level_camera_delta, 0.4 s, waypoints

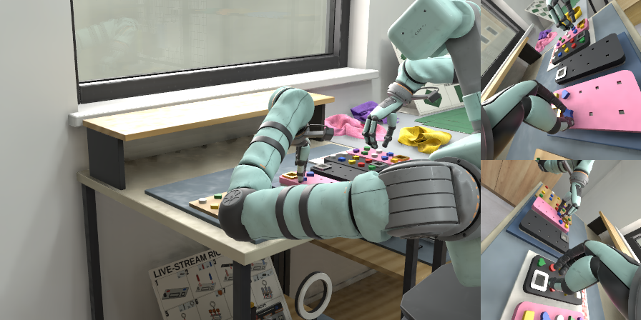R 340 393 1493, -2 100 -1, -95 -2 -32, 15, tips 12 25 104, 18 53 105, 3 53 106. L 135 425 1334, 1 100 2, -21 2 -98, 5, tips 13 -26 104, 13 -51 106, 5 -37 57. Base. Camera 479, 0 28 96, 100 0 0

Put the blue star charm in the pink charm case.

R500500501500500500501t500500500i500499500m500500500 L500502501500500500497t500500500i500501500m500500500 B500500500
